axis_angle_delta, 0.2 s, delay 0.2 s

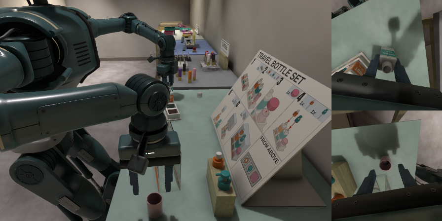R 297 -415 81, -1 0 -100, -100 4 1, 56. L 432 199 56, 1 0 -100, 70 72 1, 35. Base. Camera 283 -741 428, 13 88 -46, 99 -15 -2

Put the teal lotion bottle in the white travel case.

right position: -0.1 -0.1 -0.2; rotation: -0.03 -0.02 -1.00 14.4
left position: -0.6 -0.2 4.0; rotation: -0.03 0.03 -1.00 1.0; gripper: 3.3
base: 0.0 0.0 0.0
